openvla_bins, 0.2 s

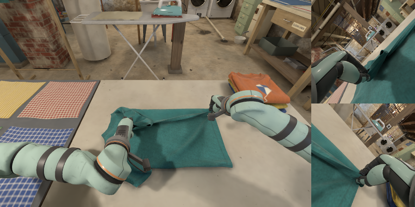R 224 34 576, 0 59 81, 0 -81 59, 0, tips 12 33 105, 17 43 106, 3 40 106. L -85 87 501, 0 22 98, 0 98 -22, 0, tips 11 -32 105, 14 -43 106, 4 -41 105. Base. Head 0 29. Camera 451, 0 -72 -70

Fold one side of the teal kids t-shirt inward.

128 128 128 128 128 128 0 128 128 128 128 128 128 128 128 128 128 129 127 128 128 128 0 128 128 128 128 128 128 128 128 128 128 128 128 128 128
